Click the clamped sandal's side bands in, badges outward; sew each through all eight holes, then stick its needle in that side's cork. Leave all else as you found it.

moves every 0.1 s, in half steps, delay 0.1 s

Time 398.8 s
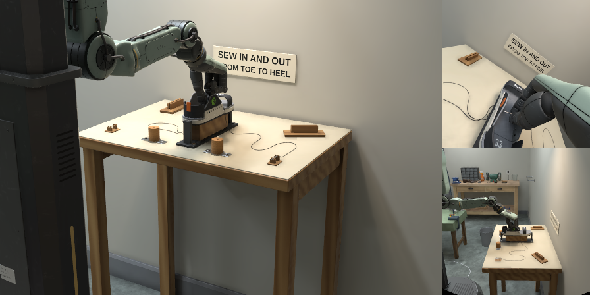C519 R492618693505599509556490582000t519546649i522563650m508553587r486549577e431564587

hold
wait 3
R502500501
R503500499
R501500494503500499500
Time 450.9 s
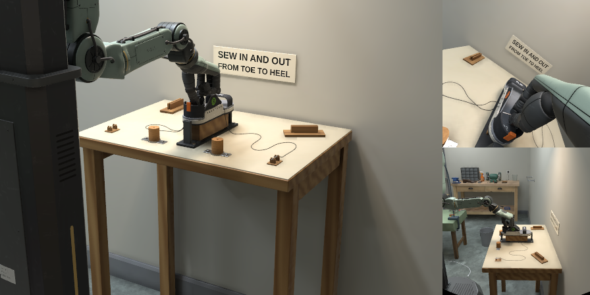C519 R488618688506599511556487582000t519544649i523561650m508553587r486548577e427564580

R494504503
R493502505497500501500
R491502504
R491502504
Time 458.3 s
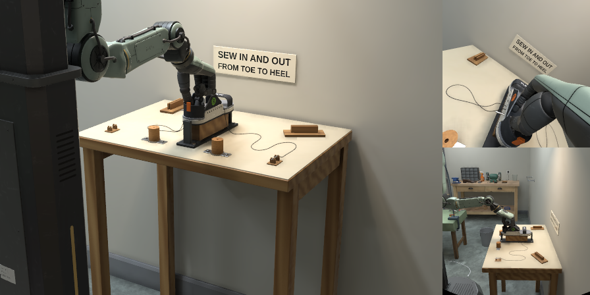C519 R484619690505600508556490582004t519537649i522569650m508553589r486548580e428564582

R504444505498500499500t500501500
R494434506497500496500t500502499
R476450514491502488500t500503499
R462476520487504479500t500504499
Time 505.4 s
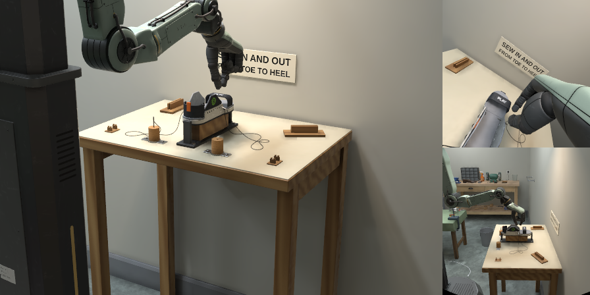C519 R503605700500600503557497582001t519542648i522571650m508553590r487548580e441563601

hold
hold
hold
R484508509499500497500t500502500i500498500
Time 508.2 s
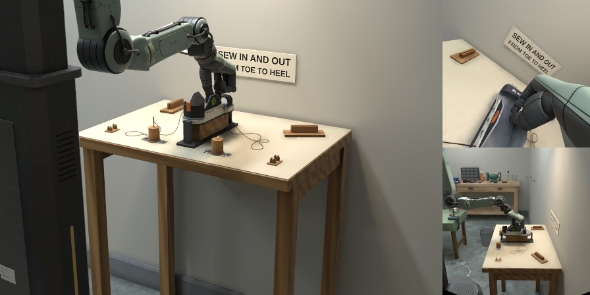C519 R498620701503600502556496583000t519547649i522565650m508553589r487548579e439563599

Rt500501500
Rr500500499
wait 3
R499498502m500500499
R495496504
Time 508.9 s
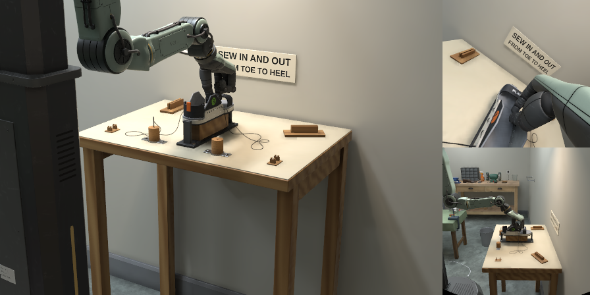C519 R499620701503600502556496583000t519547648i522566650m508553587r487548577e439563599

R490496506502500501500
R487496507503500504500i500499500
R488498505503500504500
R490498506503500504500
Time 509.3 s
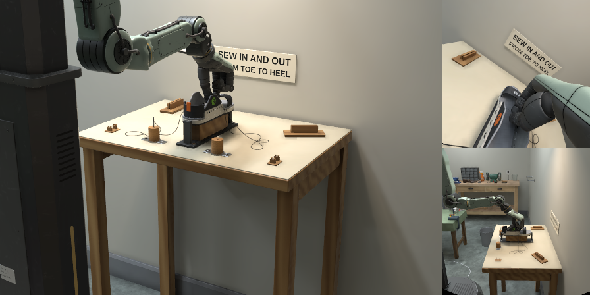C519 R497619702503600503556496583000t519547648i522566650m508553586r487548577e438563599

R490498506503500504500
R490498506503500504500
R491498504503500504500
R492498502
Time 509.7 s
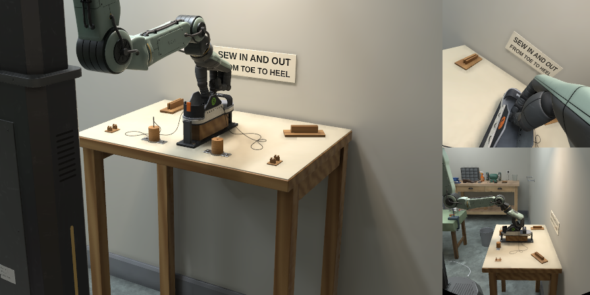C519 R494619704500600505556496583000t519547648i522565650m508553586r487548577e438563599

R493498501
R493500501
hold
hold
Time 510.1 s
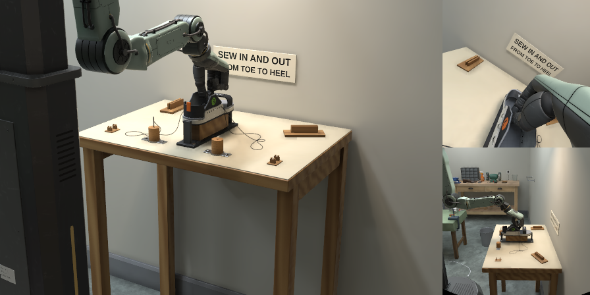C519 R493619704499600506556496583000t519547648i522565650m508553586r487548577e438564599

hold
hold
R500498500
hold
hold
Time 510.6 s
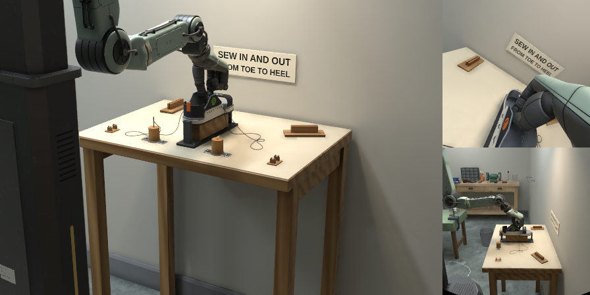C519 R492618704499600506556496583000t519547648i522565650m508553586r487548577e438564599

hold
R499500502502500501500
R499500502503498504500
R500500500503498504500
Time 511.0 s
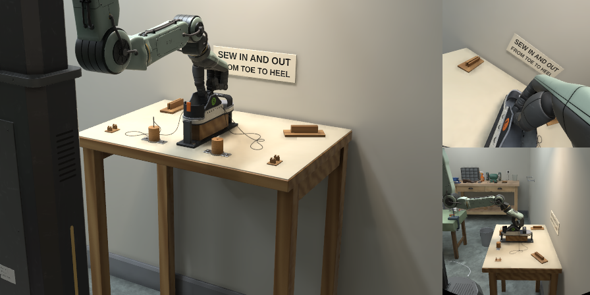C519 R492618705498600506556496583000t519547648i522565650m508553586r487548577e438564599

R500500500503500504500
R498500499
hold
hold
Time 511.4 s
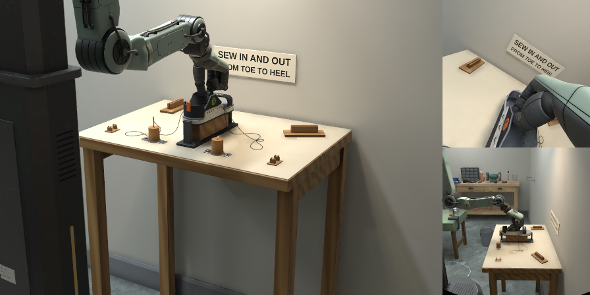C519 R492618705496600508556496583000t519547648i522565650m508553586r487548577e438564598

hold
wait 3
R499500502500498500500
R497498501
R498496499500498500500
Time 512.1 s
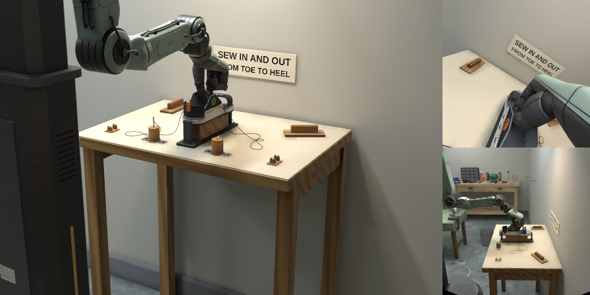C519 R492618705496600508555496583000t519547648i522565650m508553586r487548577e438564598

R497498496
R497498494500498500500t500501500
R496498491
R494498490500498500500
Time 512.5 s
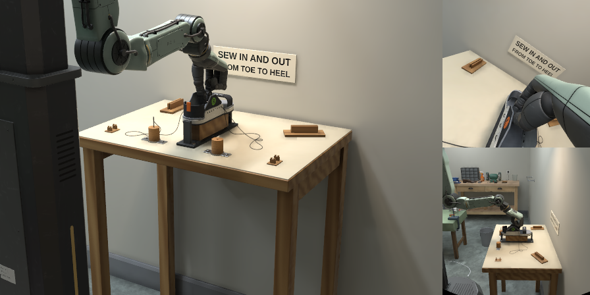C519 R491618704496600508554496584000t519547648i522565650m508553586r487548577e438564598

R495500493i500499500
R499500497
R502500501
Rt500502500
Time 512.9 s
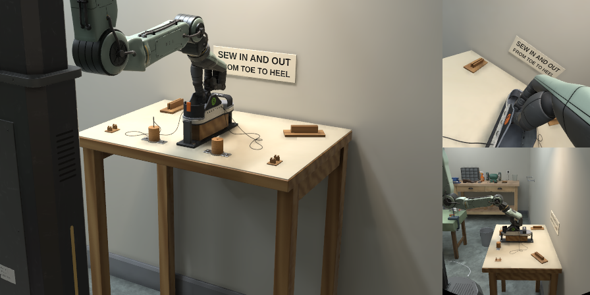C519 R490618702496600508553496585000t519547649i522565650m508553586r487548577e437564596

hold
Ri500498499
hold
hold
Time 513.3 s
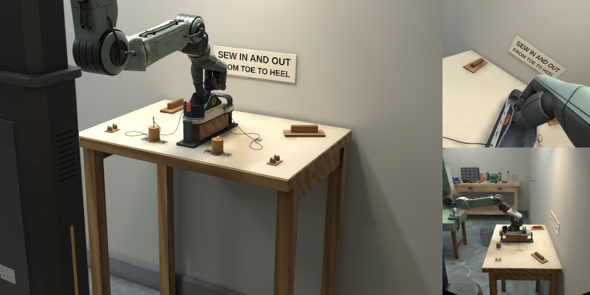C519 R491618703496600507553496585000t519548649i522565650m508553586r487548577e437564596

hold
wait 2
R501502503
R503504504
R503504504
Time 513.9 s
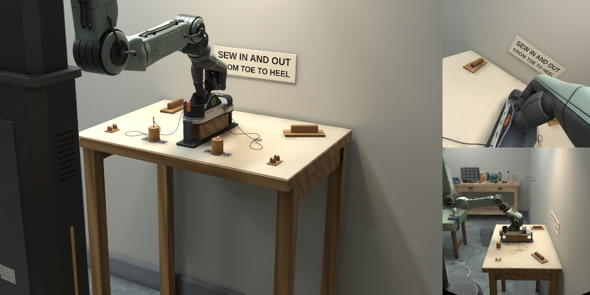C519 R491618703496600507553496585000t519548649i522565650m508553586r487548577e437564597

R503506504
R503506504
R503504504
hold
